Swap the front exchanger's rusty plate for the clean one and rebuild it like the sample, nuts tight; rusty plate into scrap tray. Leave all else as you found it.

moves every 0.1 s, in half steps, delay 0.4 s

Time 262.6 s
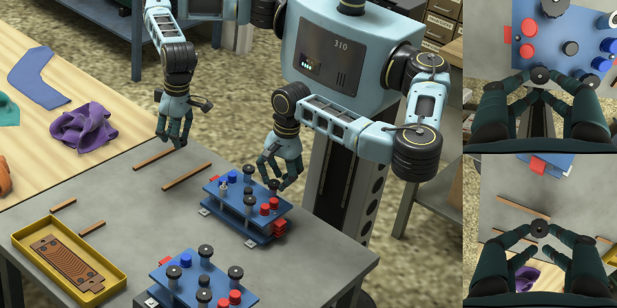C536 R491747604500600501465501406024t519480631i519519631m481511628r481489628e476693679 L555756582500600500423500564023t519520631i519480631m481492628r481508628e612696533

Rt500509497i503484494m500500501r500500501 L497500478500648500500t500495499i500508498m500497501r500503501
Rt500507498i503487495m500502501r500498501 L492500481500648500500
Ri504488496m500503501r500497501 L488500483500648500500t500493498i500511497m500501500r500499500
Rt499506498i504489496m500504501r500496501 L484500488500648500500
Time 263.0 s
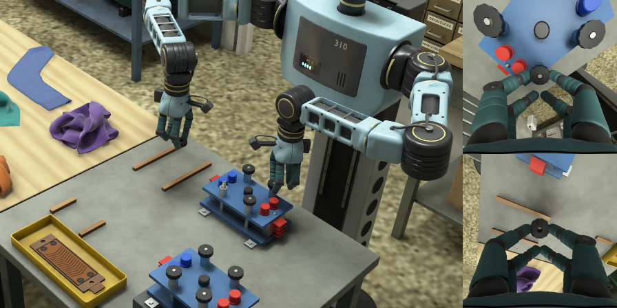C536 R491747604500600501465501406023t519481631i519519631m481506627r481494626e476692679 L556756578500600500501500600023t518520631i519480631m481491628r481509628e616693532

Rt499506499i504490497 L482500491500648500500e486488502
Ri504490497 L478500495499648502500t500494498i500510497m500499500r500500499
Rt500508498i504487496m500499500r500501500 L480500500499636502500t500495498i500509497r500501500
Ri504487495m500498499r500502499 L485500503500614500500t500495499r500502501
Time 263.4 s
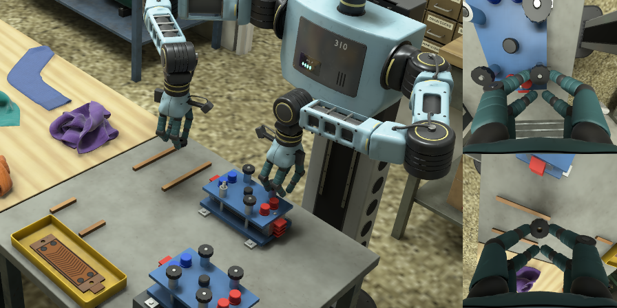C536 R491747604500600501465501406023t519480631i519519631m481508628r481492628e476692679 L555756575500600501571499570024t519520631i519480631m481489629r481511629e617692532

Ri504488496 L492500504500564500500t500497499i500504499r500501500
Rt500507498i504489496m500501500r500499500 L502500501500502500500t500499500i500500501m500501500r500499500
Rt500506498i504490497m500502501r500498501 L513500500500440500500t500502500i500498500m500499500r500501500
Ri503490497 L521500499500394500500t500504500i500496500m500497500r500504500
